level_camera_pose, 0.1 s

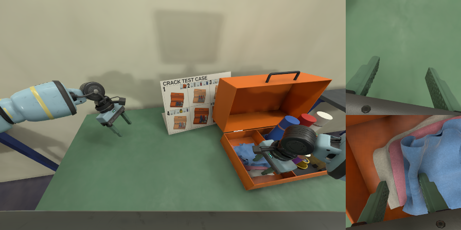R 382 508 206, -1 100 2, -17 -2 99, 46. L -234 434 358, 35 93 -10, -26 -1 -97, 70. Base. Head 0 44. Camera 549, 0 70 72, 100 0 0
R595627301499600502483498599046 L442609339535593490474499403070 B500500500 E500500

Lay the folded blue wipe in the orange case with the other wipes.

R595625301499600502484498599046 L442608339
